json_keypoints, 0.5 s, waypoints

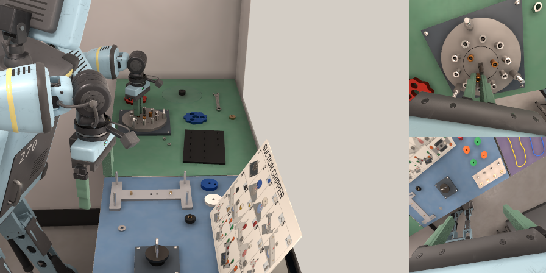R 435 -345 390, 0 0 -100, 0 -100 0, 110. L 185 620 44, 0 1 -100, -19 -98 -1, 10. Base. Camera 833 -1208 1047, -18 85 -50, 97 23 4
{"right": {"points": [435.5, -345.3, 509.8, 435.5, -280.2, 389.8, 435.4, -410.2, 389.8]}, "left": {"points": [185.0, 619.3, 164.4, 181.7, 605.5, 44.3, 187.4, 635.3, 44.5]}, "base": [0.0, 0.0, 0.000]}

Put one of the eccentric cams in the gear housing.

{"right": {"points": [435.5, -344.9, 509.9, 435.7, -279.9, 389.9, 435.5, -409.9, 389.9]}, "left": {"points": [185.4, 618.7, 175.2, 181.4, 597.7, 55.0, 189.5, 642.4, 55.5]}, "base": [0.3, -0.2, 0.000]}
